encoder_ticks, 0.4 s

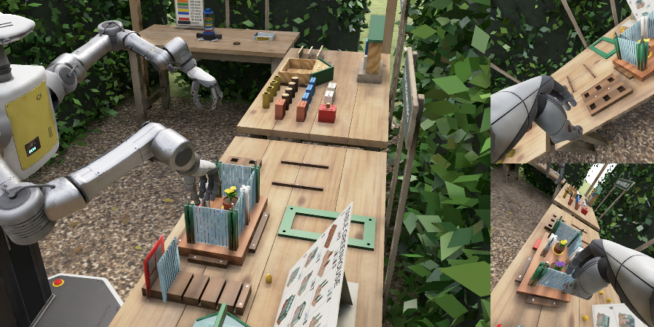R joints 66 56 -48 99 96 -67 -16, 684 -169 221, 0 3 -100, 37 93 3, 15, tips 16 35 135, 25 66 135, 7 66 135, -11 67 131. L joints 29 99 -29 127 73 -54 45, 560 440 240, 1 -1 -100, -100 9 -1, 42, tips 14 -22 134, 25 -80 135, 6 -80 135, -11 -80 132. Torso joints 673. Base. Camera 976 -1226 926, -14 86 -48, 99 15 -1
2796,2690,1506,3173,3140,1284,1867,15,16,35,135,25,66,135,7,66,135,-11,67,131,2375,3179,1723,3492,2873,1437,2558,42,14,-22,134,25,-80,135,6,-80,135,-11,-80,132,673,0,0,2048

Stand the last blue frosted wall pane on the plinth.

2759,2766,1495,3289,3006,1334,2132,16,16,35,135,25,66,135,7,66,135,-11,67,131,2376,3178,1723,3492,2872,1436,2558,42,14,-22,134,24,-80,135,6,-79,135,-11,-80,132,673,0,0,2048
